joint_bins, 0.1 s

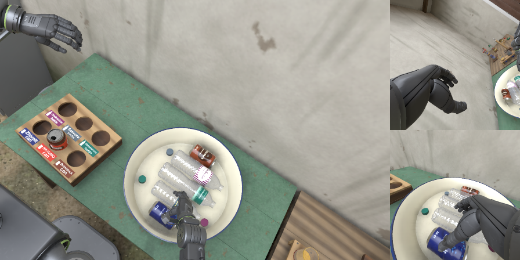R joints 72 97 -88 128 96 -32 29, 395 -280 146, -10 53 -84, 99 11 -5, 79, tips 12 -7 104, 18 85 105, 3 85 106, -11 86 102, -24 85 87. L joints 112 62 -66 103 122 -54 -19, 471 151 539, 43 -44 -79, -26 77 -58, 45, tips 12 -11 104, 18 -68 105, 3 -68 105, -10 -69 102, -23 -70 91. Torso joints 664. Base. Camera 141 -340 1119, 50 14 -86, 54 -82 18

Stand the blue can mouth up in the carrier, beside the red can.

124 126 122 124 133 136 121 252 128 128 128 128 128 128 128 128 128 128 128 128 128 128 128 128 128 128 128 128 128 128 140 128 128 128 128 128 128 128 128 128 128 128 128 128 128 128 128 128 128 128
